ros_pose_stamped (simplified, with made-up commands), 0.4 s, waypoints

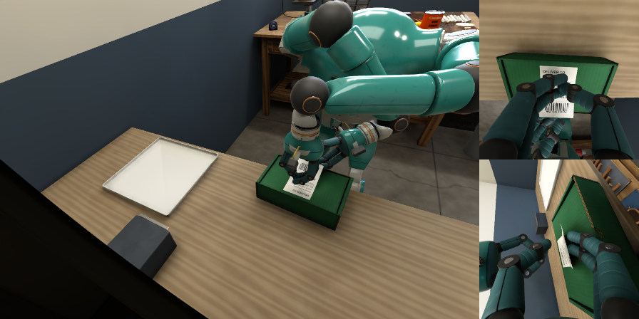R 464 -55 114, 56 -72 -40, -37 21 -90, 24, tips 0 -21 145, 12 20 146, -12 20 146. L 552 -66 123, -1 0 -100, -8 -100 0, 0, tips 0 6 139, 12 5 142, -12 4 142. Base. Camera 968 17 576, -63 -39 -67, -46 88 -8
right_pose: {position: {x: 0.4640, y: -0.0553, z: 0.1138}, orientation: {x: -0.336, y: 0.766, z: -0.532, w: 0.134}}
right_gripper: {position: 0.0237}
right_thumb: {thumb_x: 0.0000, thumb_y: -0.0207, thumb_z: 0.1450}
right_index: {index_x: 0.0115, index_y: 0.0203, index_z: 0.1464}
right_middle: {middle_x: -0.0115, middle_y: 0.0199, middle_z: 0.1464}
left_pose: {position: {x: 0.5515, y: -0.0662, z: 0.1230}, orientation: {x: -0.999, y: 0.038, z: 0.004, w: 0.001}}
left_gripper: {position: 0.0000}
left_thumb: {thumb_x: 0.0000, thumb_y: 0.0062, thumb_z: 0.1389}
left_index: {index_x: 0.0115, index_y: 0.0045, index_z: 0.1420}
left_middle: {middle_x: -0.0115, middle_y: 0.0043, middle_z: 0.1421}
base: {forward: 0.0000, left: 0.0000, turn_left: 0.000}

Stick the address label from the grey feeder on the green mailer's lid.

right_pose: {position: {x: 0.4645, y: -0.0555, z: 0.1133}, orientation: {x: -0.336, y: 0.766, z: -0.532, w: 0.135}}
right_gripper: {position: 0.0239}
right_thumb: {thumb_x: 0.0000, thumb_y: -0.0208, thumb_z: 0.1449}
right_index: {index_x: 0.0115, index_y: 0.0209, index_z: 0.1464}
right_middle: {middle_x: -0.0115, middle_y: 0.0199, middle_z: 0.1474}
left_pose: {position: {x: 0.5450, y: -0.0655, z: 0.0993}, orientation: {x: -0.999, y: 0.038, z: 0.004, w: 0.001}}
left_thumb: {thumb_x: 0.0000, thumb_y: 0.0147, thumb_z: 0.1422}
left_index: {index_x: 0.0115, index_y: -0.0012, index_z: 0.1446}
left_middle: {middle_x: -0.0115, middle_y: -0.0015, middle_z: 0.1448}
base: {forward: -0.0001, left: 0.0000, turn_left: 0.000}
